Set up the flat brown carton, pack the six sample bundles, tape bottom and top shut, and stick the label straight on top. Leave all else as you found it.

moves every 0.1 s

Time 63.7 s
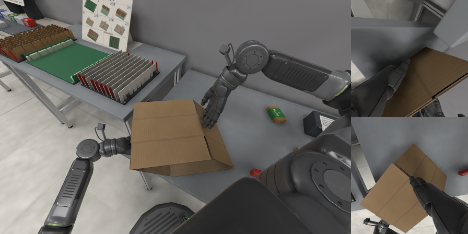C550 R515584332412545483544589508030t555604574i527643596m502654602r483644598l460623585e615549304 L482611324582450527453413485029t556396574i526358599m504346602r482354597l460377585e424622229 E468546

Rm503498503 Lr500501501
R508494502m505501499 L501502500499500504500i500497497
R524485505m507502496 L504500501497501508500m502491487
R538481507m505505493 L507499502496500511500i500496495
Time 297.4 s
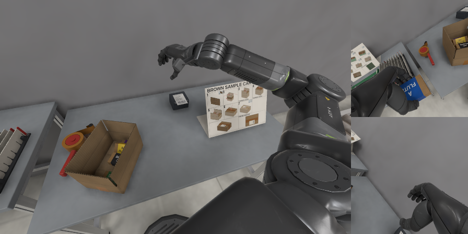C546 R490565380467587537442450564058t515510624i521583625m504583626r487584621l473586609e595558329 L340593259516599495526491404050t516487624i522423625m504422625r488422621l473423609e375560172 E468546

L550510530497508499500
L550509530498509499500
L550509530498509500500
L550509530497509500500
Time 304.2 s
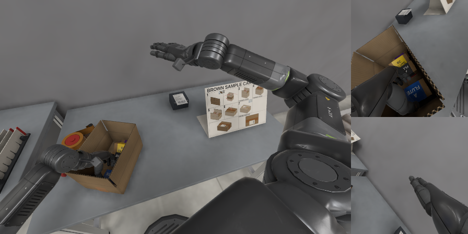C546 R490565380466587537442450564029t556604575i527644597m504653602r483640603l460622585e594558328 L428644311511596474481476405060t514490624i521416625m504415625r488416621l473414609e389602227 E468546

L502442511e492476522
L501439508
R496501497498501500500 L500441501
R483506488489503499500 L495454493499500501500
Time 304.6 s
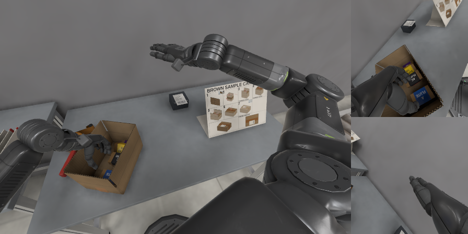C546 R489567379467588535443452566030t555604574i527644596m504653602r483642601l460622585e594558328 L428619313510596474480476405059t514490624i521416625m504417626r488416621l473414609e386592235 E468546

R470512480479505498500 L491469488498500502500
R464514478472506497500 L489483487497500503500
R464515479468507497500r500499500 L491490488496501503500
R466515479466508497500r500503496 L491492489496501504500
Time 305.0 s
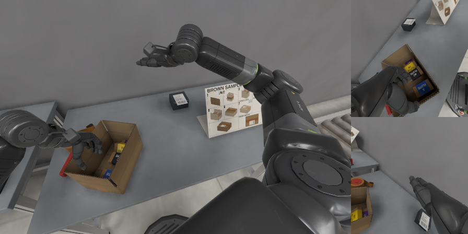C546 R475574369472596497449488585030t556604574i527644596m504653602r483640603l460622585e577561338 L424613308506595469481471406059t514490624i521416625m504417626r488416621l473414609e383587235 E468546

R467515479465508496500 L492493488496500504500
R468515479466508496500 L492493487496500504500
R467516479466508497500e458503509 L492493488496501504500
R467518480466509497500 L492493488497501504500
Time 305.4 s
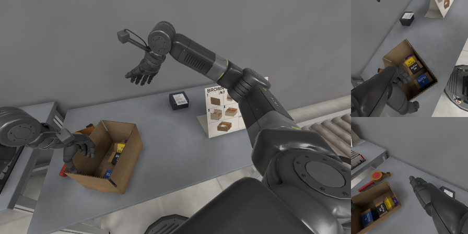C546 R461580359474584453460535585030t556604574i527644596m504653602r483642601l460623585e557562344 L421610303500593464482465408059t514490624i521416625m504417626r488416621l473414609e381584234 E468546

R468518480466509497500 L492493488497500504500
R468519479466508497500 L491492488497500504500
R468519478468508497500 L491492488496500504500
R465520475473507498500 L491492487497500503500e492486494
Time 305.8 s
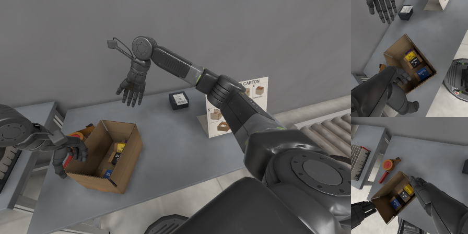C546 R449587350471558424471570565030t556604574i527644596m504653602r483642601l460623585e541568344 L417607299495592460484460410059t514490624i521416625m504417626r488416621l473414609e380581233 E468546

R465520474481505499500 L491492486498500502500e489482490
R477512482490503499500 L494494490e493487493
R492503492497501500500
hold
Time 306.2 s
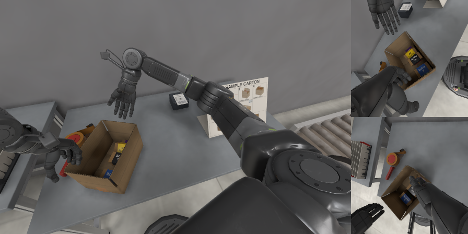C546 R439592343468543416474582552030t556604574i527644596m504653602r483642601l460623585e533572342 L415605296494591459485458410059t514490624i521416625m504417626r488416621l473414609e377576230 E468546

hold
L501499500
hold
Rr500499500 Lt501515500i500492500m500484500r500486500l501491498
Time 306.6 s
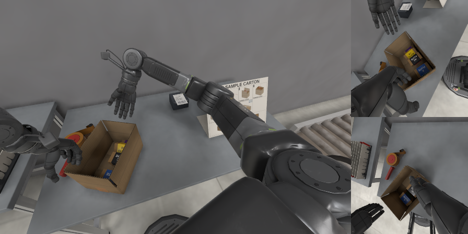C546 R439592343468543416474582552030t556604574i527644596m504653602r483642601l460623585e533572342 L414605295494591458485458410059t514490624i521416625m504417626r488416622l473414609e377576230 E468546

Rr499503496 L500499499500500501500t502518499i501484498r500484499l499486495
L501499499t503524497i501484498m501483500r499484498l499486495
R501499500 Lt503522495i501484497m501483498r498484497
Lt501519493i501484495m500483497r498484496l499494497
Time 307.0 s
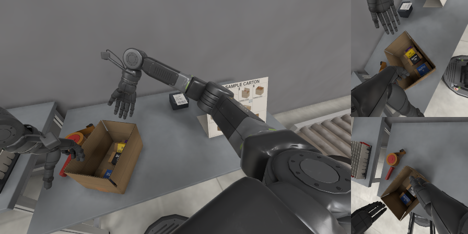C546 R439592343468543416474581552030t556604574i527644596m504653602r482642601l460623585e533572342 L414605295493591458485458411096t518518621i522396623m505393625r486394620l472400605e377576230 E468546

Rr500503496 Lt500516492i501484494m500483495r498484495l498493496
Lt499511494i501487495m500484495r499485493l498493496
Lm500484493r499485492l498494496
Li501494498m500485493r499487493l498494496
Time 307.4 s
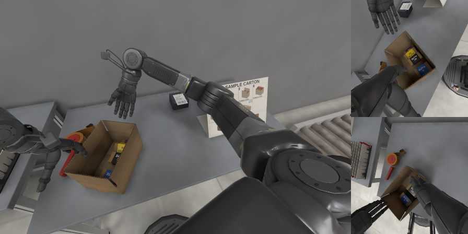C546 R439592343468543416474581552030t556604574i527644596m504653602r483642601l460623585e533572342 L414605295493591458485458411096t517530615i523380617m504372618r485374611l471394601e377576230 E468546

Li501494497m500488494r499491495
Lm500492496r499494497
Lm500494497r499495497
Lm500495497r500495497
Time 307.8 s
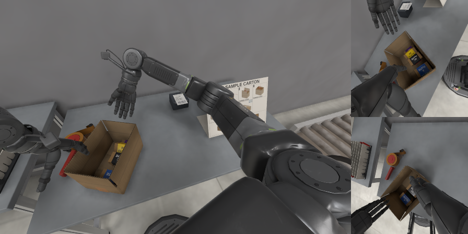C546 R439592343468543416474581552030t556604574i527644596m504653602r483642601l460623585e533572342 L414605295493591458485458411096t517530615i524375614m504362613r484366607l470392600e377576230 E468546

Lm500495497r500495497
Lm500496498r500496497
Lm500496498
Lm500496498
Lm500496497
hold
